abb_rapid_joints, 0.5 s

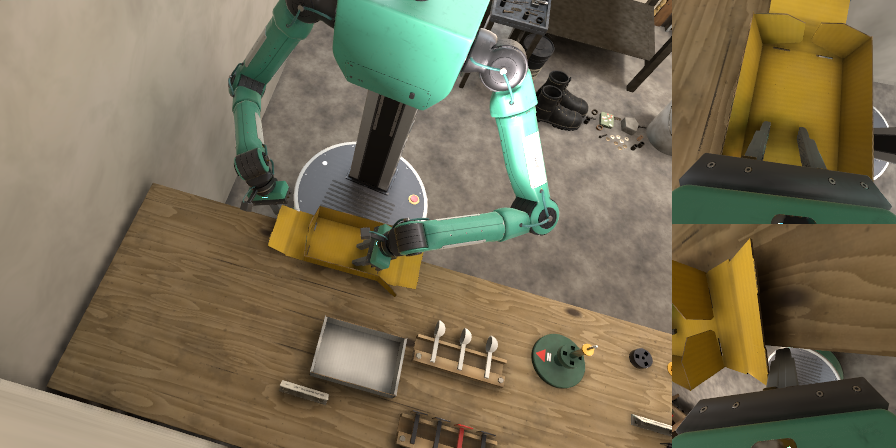R joints 7 27 -23 114 -130 89 23, 463 -148 801, 9 47 -88, 22 -87 -44, 0. L joints 32 39 -51 111 -116 72 -31, 496 103 837, 7 -50 -86, -99 -13 -1, 40. Torso joints 677. Base. Camera 1045 135 2097, -43 -9 -90, -39 92 9
T_ROB_R: MoveAbsJ [7.5,26.7,-22.6,114.5,-130.5,88.6,23.5], vmax, fine, tool0;
T_ROB_R: g_MoveTo 0.0;
T_ROB_L: MoveAbsJ [31.5,39.4,-50.8,111.2,-116.0,72.4,-30.9], vmax, fine, tool0;
T_ROB_L: g_MoveTo 40.1;
Set_torso [677.5];
Set_base [0.0,0.0,0.0];

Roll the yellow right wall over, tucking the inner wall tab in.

T_ROB_R: MoveAbsJ [14.2,25.1,-32.5,117.2,-138.2,94.9,34.8], vmax, fine, tool0;
T_ROB_R: g_MoveTo 0.1;
T_ROB_L: MoveAbsJ [30.9,38.8,-51.6,110.4,-117.1,71.8,-31.2], vmax, fine, tool0;
T_ROB_L: g_MoveTo 40.4;
Set_torso [675.7];
Set_base [-0.1,0.2,0.0];
